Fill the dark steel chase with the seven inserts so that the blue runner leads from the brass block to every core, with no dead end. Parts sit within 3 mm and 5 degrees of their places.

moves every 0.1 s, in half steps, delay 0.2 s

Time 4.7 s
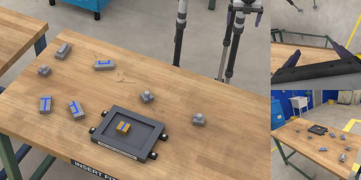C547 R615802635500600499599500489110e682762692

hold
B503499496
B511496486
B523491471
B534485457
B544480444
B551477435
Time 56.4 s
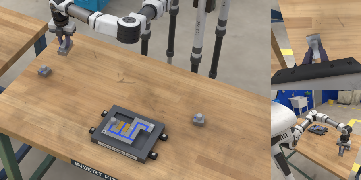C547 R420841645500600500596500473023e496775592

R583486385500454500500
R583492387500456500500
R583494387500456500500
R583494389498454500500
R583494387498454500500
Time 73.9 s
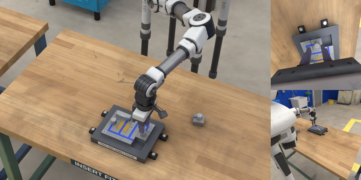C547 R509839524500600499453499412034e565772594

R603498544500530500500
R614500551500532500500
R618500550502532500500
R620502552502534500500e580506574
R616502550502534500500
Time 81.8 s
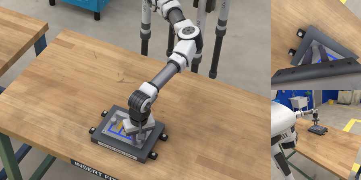C547 R503849513499600500405499469024e554783588

R500500500500500500529
R500500500
hold
hold
hold
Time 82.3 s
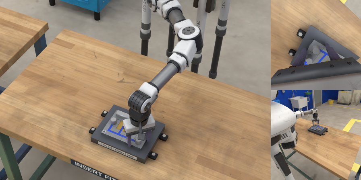C547 R503849513499600500405499469064e554783588

R500494500
R500482500
R498462502
R497438506
R493418515
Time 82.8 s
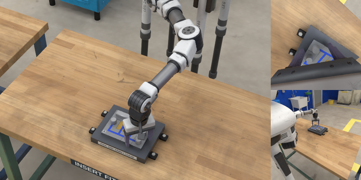C547 R503848513499600500405499469080e554783588

R489406531
R481404548
R476404563
R475414567
R478434559
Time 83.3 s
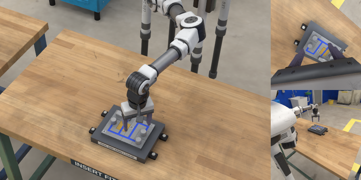C547 R501830518500600500405500469080e556772591

R484460542
R490490523
R495510511
hold
hold
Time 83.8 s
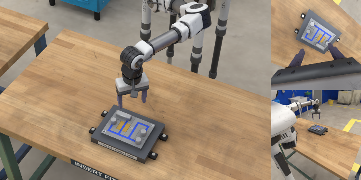C547 R496814532500600500405500469080e560762596

hold
hold
hold
hold
hold
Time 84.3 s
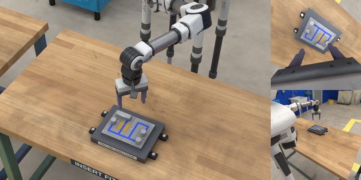C547 R496815533500600500405500469080e560763596

hold
hold
hold
hold
hold
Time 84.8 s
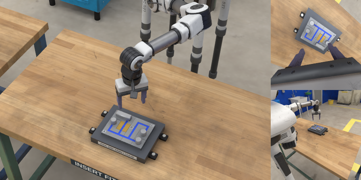C547 R496815532500600500405500469080e560763596

done
